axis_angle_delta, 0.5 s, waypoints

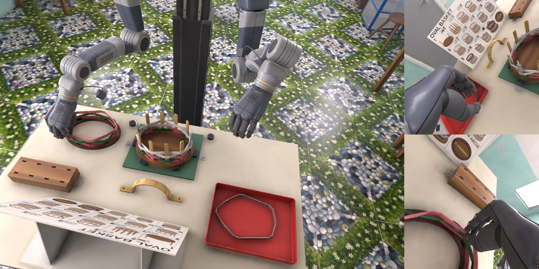R 450 -332 48, -3 -17 -99, 99 -15 -1, 0, tips 15 39 124, 21 52 126, 4 53 125, -13 49 122, -27 51 109. L 435 237 218, 0 0 -100, -86 51 0, 18, tips 15 -31 124, 21 -63 125, 4 -63 125, -13 -64 122, -28 -65 110. Base. Camera 977 170 813, -63 -5 -77, -16 98 7

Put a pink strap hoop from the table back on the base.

right position: 0.1 0.1 5.7; thumb: 0.2 1.6 -0.5; index: -0.1 -0.9 -0.4; middle: 0.0 -0.5 -0.2; ring: 0.0 -0.1 0.0; little: 0.0 -0.1 0.0
left gripper: 1.7; thumb: 0.0 0.0 0.0; ring: 0.0 0.0 0.0; little: 0.0 0.0 0.0
base: 0.0 0.0 0.0
